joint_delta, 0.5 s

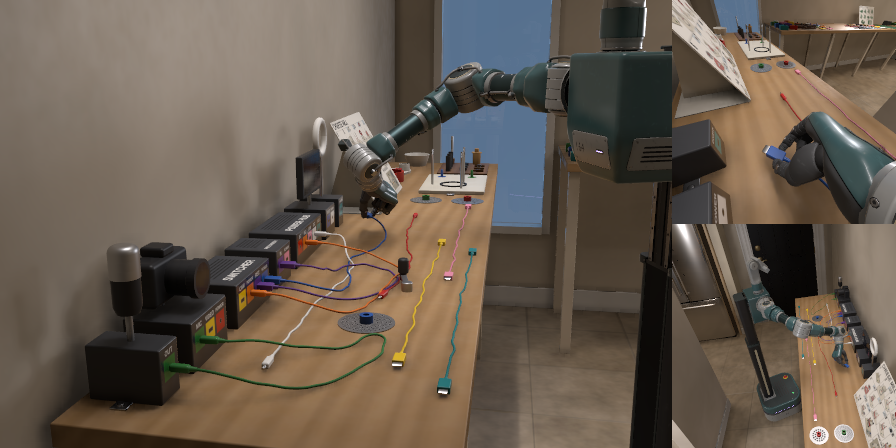R joints 93 73 -123 89 -122 95 7, 407 -588 52, 24 -48 -84, -89 -46 1, 5, tips 16 33 124, 16 61 125, 6 45 63, -10 43 56, -22 42 51. Torso joints 739. Base. Camera 708 1234 454, -11 -97 -23, -99 12 -2

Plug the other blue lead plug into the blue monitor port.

R560616506709320476304495t502513496i502487495m500500500r500500500l500500500 B500500500
